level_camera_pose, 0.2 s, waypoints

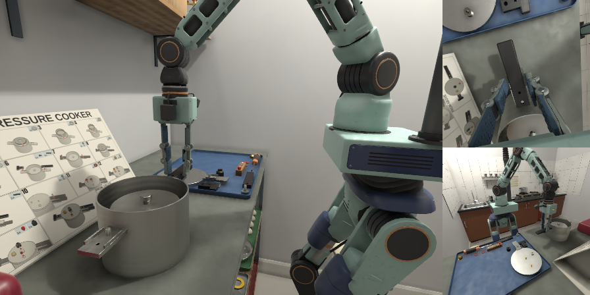R -114 194 587, 0 100 0, 97 0 -23, 38. Base. Camera 1124, 0 23 97, 100 -2 0
R471549397500600500597500477038 B500500500

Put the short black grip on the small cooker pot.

R472545398500600500595500470038
